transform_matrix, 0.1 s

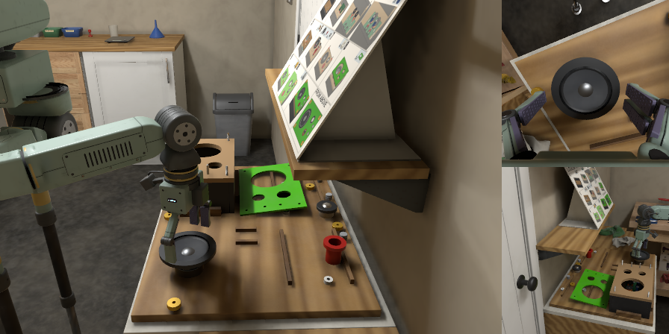R 567 -218 85, 0 0 -100, 33 94 0, 120. Base. Camera 680 -913 590, 2 90 -44, 100 -2 0
matrix: -0.944 0.331 0.000 0.567 0.331 0.944 0.000 -0.218 -0.001 0.000 -1.000 0.085; gripper: 0.120
base: 0.000 0.000 0.000

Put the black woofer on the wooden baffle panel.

matrix: -0.944 0.331 0.001 0.567 0.331 0.944 0.000 -0.218 -0.001 0.000 -1.000 0.083
